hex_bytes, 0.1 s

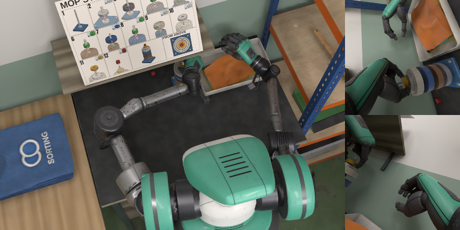R 146 1575 1011, -78 34 53, -24 -94 24, 20, tips 15 29 124, 21 64 125, 4 65 125, -12 64 122, -28 67 109. L -16 1543 908, -55 68 48, -66 0 -75, 14, tips 18 -28 124, 15 -68 125, 6 -45 63, -10 -43 56, -22 -42 51. Base. Camera 1709, -4 91 41, 100 4 0

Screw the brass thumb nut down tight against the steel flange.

800800800800800800CA3800800800800800800800800800800800800800800800800800800818801818FF4800800800800800800800800800800800800800800800800800800
